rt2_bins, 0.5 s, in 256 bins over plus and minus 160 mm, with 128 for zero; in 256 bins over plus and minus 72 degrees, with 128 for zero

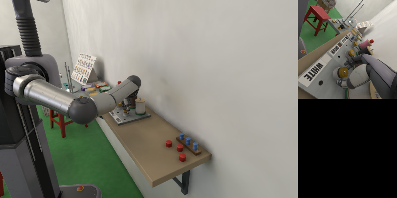R 433 46 45, 0 0 -100, -34 94 0, 39, tips 13 13 104, 20 67 106, 5 62 106, -8 34 55. Base. Camera 491 -835 462, 7 92 -38, 100 -7 -1

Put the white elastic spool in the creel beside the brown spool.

0 128 128 128 128 128 128 179 128 132 128 128 121 128 128 125 128 128 128 128 128 128 128
